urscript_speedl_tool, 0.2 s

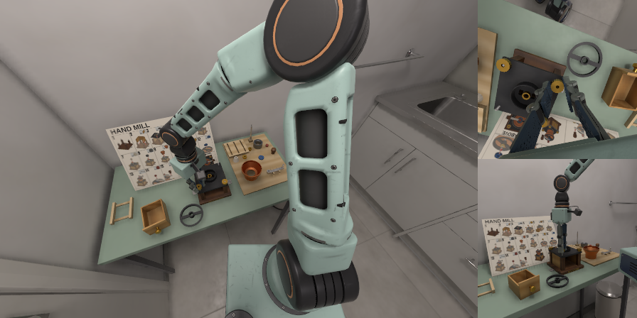R -162 556 325, 0 100 0, -59 0 -81, 24. Base. Camera 690, 0 77 64, 100 0 0

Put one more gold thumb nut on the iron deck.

speedl(in_tool([-0.001, 0.000, 0.036, 0.00, 0.00, 0.00]), a=5)
rq_move(254)
set_base([0.000, 0.000, 0.00])
